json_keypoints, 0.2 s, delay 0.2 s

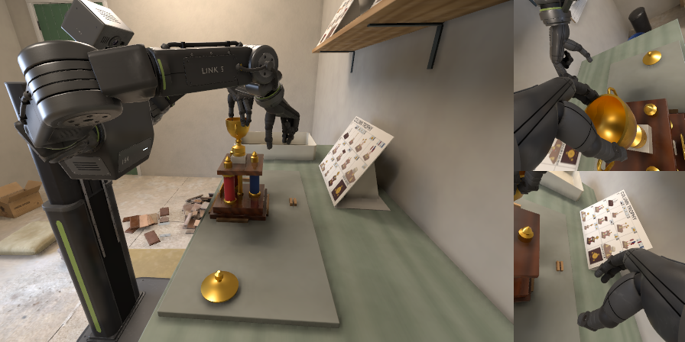R 585 -130 287, 0 1 -100, 64 77 1, 53, tips 13 6 105, 20 72 106, 6 72 105, -8 34 55, -18 33 50. L 462 21 313, -1 0 -100, -59 81 0, 69, tips 16 1 105, 19 -80 106, 4 -80 105, -9 -36 47, -18 -35 43. Base. Camera 567 -709 440, -6 93 -37, 100 6 0
{"right": {"points": [584.5, -130.4, 406.9, 561.2, -157.8, 286.7, 608.3, -101.6, 287.1], "thumb": [12.6, 6.1, 104.7], "index": [19.6, 72.3, 105.6], "middle": [5.6, 71.8, 105.5], "ring": [-8.3, 33.8, 55.5], "little": [-18.0, 33.1, 49.6]}, "left": {"points": [463.0, 21.1, 432.8, 436.2, 57.0, 312.9, 488.5, -14.6, 312.6], "thumb": [16.1, 1.2, 104.7], "index": [19.1, -80.5, 105.6], "middle": [3.9, -79.6, 105.4], "ring": [-8.7, -35.7, 46.7], "little": [-18.4, -35.3, 42.6]}, "base": [0.0, 0.0, 0.000]}

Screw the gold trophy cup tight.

{"right": {"points": [584.9, -130.1, 406.7, 561.5, -157.4, 286.5, 608.6, -101.2, 287.0], "thumb": [12.7, 6.8, 104.7], "index": [19.6, 72.1, 105.6], "middle": [5.6, 71.7, 105.4], "ring": [-8.3, 33.9, 55.4], "little": [-17.4, 33.2, 48.9]}, "left": {"points": [462.8, 21.1, 433.1, 434.0, 59.6, 313.3, 490.1, -17.2, 312.9], "thumb": [16.8, 3.9, 104.5], "index": [19.0, -83.5, 105.6], "middle": [3.9, -82.4, 105.3], "ring": [-8.8, -35.9, 46.4], "little": [-18.1, -35.3, 42.6]}, "base": [0.0, -0.1, 0.000]}
